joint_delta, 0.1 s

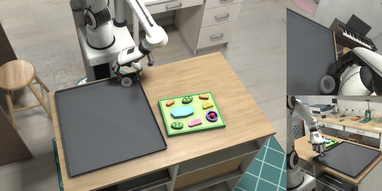R joints -25 11 118 -53 99 119, 407 58 926, 0 0 -100, -44 -90 0, 62, tips 21 25 177, 34 108 179, 9 108 178, -14 57 94, -30 55 84. Torso joints 475. Base. Camera 1370 -208 2040, -58 21 -79, 33 94 0

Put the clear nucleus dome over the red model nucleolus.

R507510524513455528497t500502500i500497500m500497500r500500500l501500499 B500500500
